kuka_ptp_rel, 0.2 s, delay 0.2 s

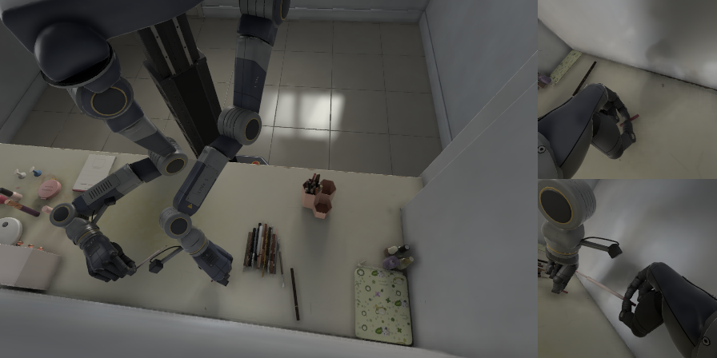R joints 89 -2 0 90 84 -100 -86, 308 -420 110, 71 21 -67, 68 4 73, 0, tips 18 38 106, 19 52 108, 7 46 63, -10 43 56, -22 42 51. L joints -60 52 -17 27 -25 -71 96, 422 -267 3, 3 -10 -99, -97 -26 0, 0, tips 17 -37 105, 19 -53 107, 6 -43 70, -10 -40 62, -21 -39 56. Torso joints 594. Camera 631 -180 841, -39 24 -89, 61 79 -5

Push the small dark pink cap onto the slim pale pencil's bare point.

L: PTP_REL {A1 0.05, A2 0.10, A3 0.08, A4 0.93, A5 0.09, A6 -0.89, A7 -0.55}
L: SET_index({index_x 0.0, index_y -1.3, index_z 1.3})
L: SET_middle({middle_x 0.0, middle_y -1.1, middle_z 0.2})
L: SET_ring({ring_x 0.0, ring_y -0.9, ring_z 0.1})
L: SET_little({little_x -0.3, little_y -1.1, little_z -1.7})
